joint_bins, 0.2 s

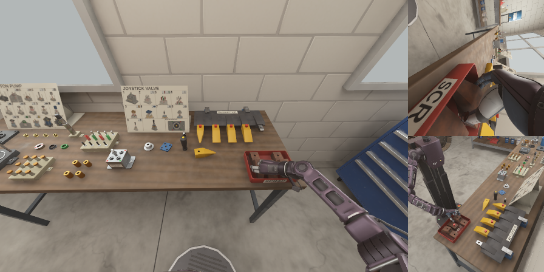R joints 41 45 -58 75 107 -43 -118, 551 -166 50, 61 15 -78, -24 97 0, 60, tips 13 4 104, 20 76 105, 5 76 105, -9 35 50, -18 34 46. Torso joints 787. Base. Camera 130 17 650, 68 17 -71, 25 -97 0

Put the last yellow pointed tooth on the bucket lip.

132 132 125 135 128 129 135 179 128 129 128 128 127 128 128 127 128 128 128 128 128 128 128 128 128 128 128
